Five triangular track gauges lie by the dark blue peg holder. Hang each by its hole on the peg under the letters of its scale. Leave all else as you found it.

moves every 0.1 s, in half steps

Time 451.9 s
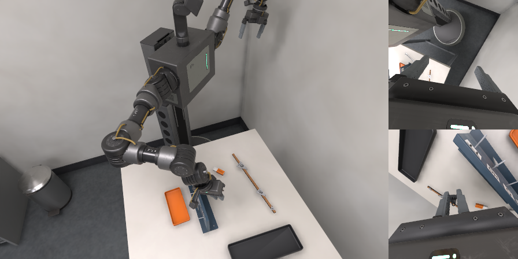C547 R506723360541591503414537536017e422655377 L562652552474596493588527540110e557589622

R448490465524524484500
R449494466525524482500
R452498469525524485500
R454504470525524485500
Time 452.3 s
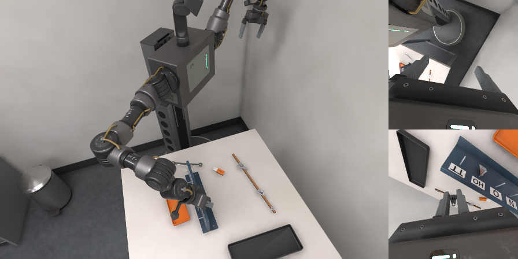C547 R497722353552585511426538555017e410659381 L562652552474596493588527540110e557589622

R455508472525524482500
R454514473525524482500
R455520475525522482500
R460526479526522484500
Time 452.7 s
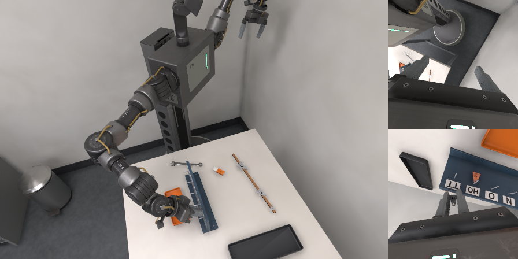C547 R486725347566574517443533575017e402662384 L562652552474596493588527540110e557589622

R463532481526522484500
R464538483526522484500
R466544484525524482500
R471550490524522484500
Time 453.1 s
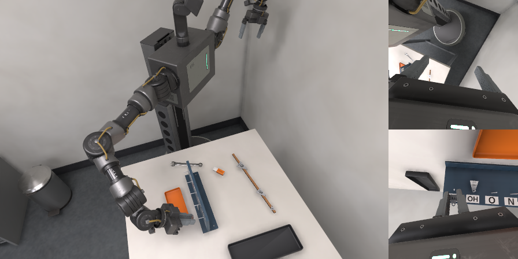C547 R479734343577562518461523589017e398664387 L562652552474596493588527540110e557589622

R479554494524520484500
R503544503517514488500
R529528510
R537516513501502499500
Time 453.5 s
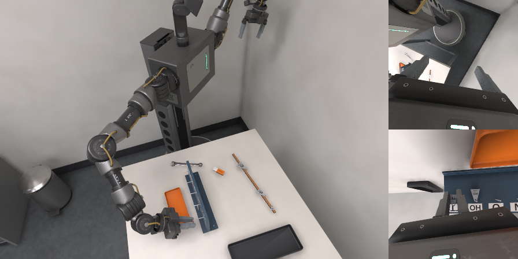C547 R481742344582554518469516594017e399666386 L562652551474596493588526540110e557589622

R530508509
R516502507
hold
hold
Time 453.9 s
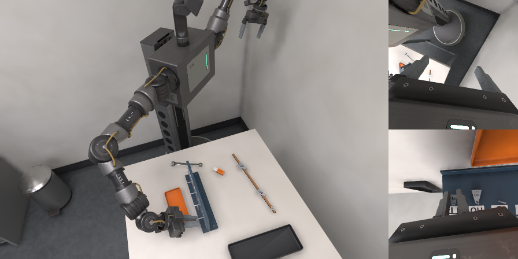C547 R484743345582554517469516594017e401666385 L562652552474596493588526540110e557589622

hold
hold
hold
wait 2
R503500500
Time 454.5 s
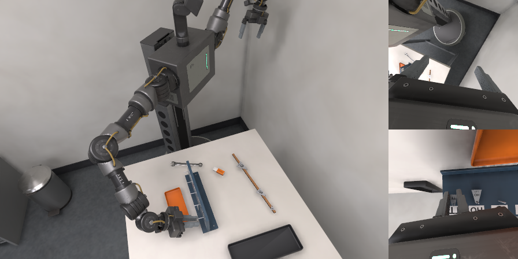C547 R484743345582554518469516594017e401666385 L562652552474596494588526540110e557589622

R506500500499500499500
R507500501
R509500503
R513502504
